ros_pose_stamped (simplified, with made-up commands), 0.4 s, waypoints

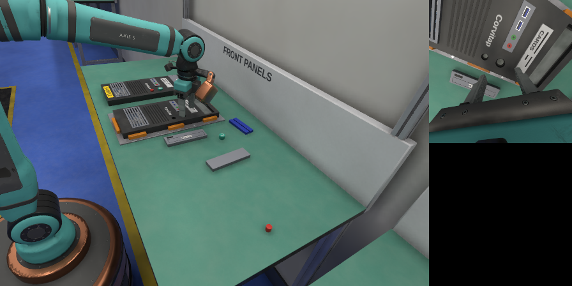R 611 -53 67, 0 1 -100, 86 51 0, 62. Camera 183 -726 525, 52 60 -61, 80 -60 8
pose: {position: {x: 0.6114, y: -0.0532, z: 0.0666}, orientation: {x: -0.495, y: -0.869, z: -0.004, w: 0.002}}
gripper: {position: 0.0617}

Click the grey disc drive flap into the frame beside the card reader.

pose: {position: {x: 0.5583, y: -0.1169, z: 0.0601}, orientation: {x: -0.168, y: -0.986, z: -0.002, w: 0.000}}
